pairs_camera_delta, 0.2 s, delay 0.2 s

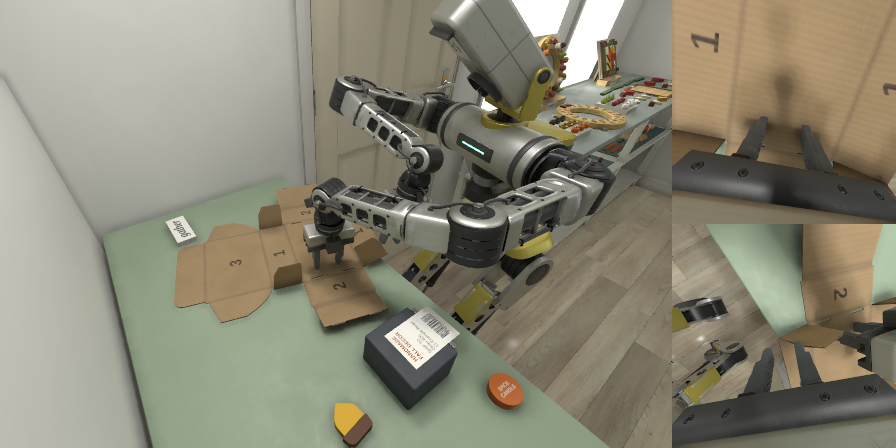R 134 34 787, -26 82 51, -90 -3 -43, 30. L -21 93 805, -5 73 68, 94 -19 27, 45. Base. Camera 580, 1 -79 -61

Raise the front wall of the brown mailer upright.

R: position x=-24 y=+0 z=+73 rotation rx=-0.7 ry=-1.5 rz=+1.9 grip=+1 | L: position x=+1 y=+6 z=+5 rotation rx=+0.0 ry=+0.0 rz=+0.0 grip=+1 | base forward=+0 left=+0 turn_left=+0.0
